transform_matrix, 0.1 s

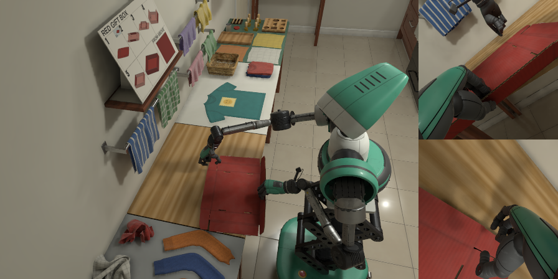R 640 -61 48, -34 -4 -94, 94 8 -34, 27, tips 16 18 106, 16 76 108, 6 44 74, -10 40 66, -21 39 60. L 351 49 28, 42 0 -91, -91 1 -42, 0, tips 15 -41 124, 19 -54 125, 4 -53 125, -12 -51 121, -27 -50 109. Base. Camera 289 1028 1303, 23 -70 -68, -96 -26 -6
right matrix: -0.087 0.936 -0.340 0.640 0.996 0.078 -0.041 -0.061 -0.012 -0.342 -0.940 0.048; gripper: 0.027; thumb: 0.016 0.018 0.106; index: 0.016 0.076 0.108; middle: 0.006 0.044 0.074; ring: -0.010 0.040 0.066; little: -0.021 0.039 0.060
left matrix: -0.011 -0.906 0.422 0.351 -1.000 0.014 0.004 0.049 -0.010 -0.422 -0.907 0.028; gripper: 0.000; thumb: 0.015 -0.041 0.124; index: 0.019 -0.054 0.125; middle: 0.004 -0.053 0.125; ring: -0.012 -0.051 0.121; little: -0.027 -0.050 0.109
base: 0.000 0.000 0.000

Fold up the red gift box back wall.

right matrix: -0.090 0.937 -0.339 0.640 0.996 0.080 -0.042 -0.061 -0.012 -0.341 -0.940 0.048
left matrix: -0.072 -0.910 0.408 0.352 -0.997 0.068 -0.024 0.048 -0.006 -0.409 -0.913 0.029; thumb: 0.017 -0.068 0.111; index: 0.020 -0.038 0.118; middle: 0.005 -0.047 0.122; ring: -0.012 -0.048 0.120
